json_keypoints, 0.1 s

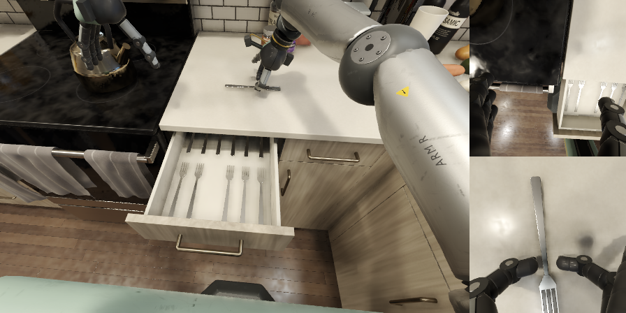R 763 -14 159, 11 35 -93, 99 -4 10, 20, tips 0 -20 129, 23 99 132, 0 17 130, -23 99 132. L 594 314 314, 0 0 -100, 0 -100 0, 126, tips 0 76 145, 23 -74 147, 0 -74 147, -23 -74 147. Camera 131 8 572, 61 5 -79, 8 -100 0
{"right": {"points": [750.3, -56.1, 271.0, 743.5, -13.2, 157.4, 783.2, -14.9, 161.4], "thumb": [0.0, -20.2, 128.8], "index": [23.0, 99.2, 132.2], "middle": [0.0, 17.5, 130.5], "ring": [-23.0, 99.2, 132.2]}, "left": {"points": [594.3, 314.1, 433.6, 594.0, 240.9, 313.7, 594.1, 387.0, 313.5], "thumb": [0.0, 75.7, 144.9], "index": [23.0, -74.1, 146.5], "middle": [0.0, -74.1, 146.5], "ring": [-23.0, -74.1, 146.5]}}

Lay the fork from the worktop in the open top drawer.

{"right": {"points": [748.5, -57.8, 266.2, 741.4, -15.1, 152.5, 781.1, -16.6, 156.5], "thumb": [0.0, -20.2, 128.0], "index": [23.0, 102.7, 128.8], "middle": [0.0, 17.8, 130.6], "ring": [-23.0, 102.7, 128.8]}, "left": {"points": [594.3, 314.1, 433.5, 594.1, 241.0, 313.5, 594.2, 387.1, 313.4]}}
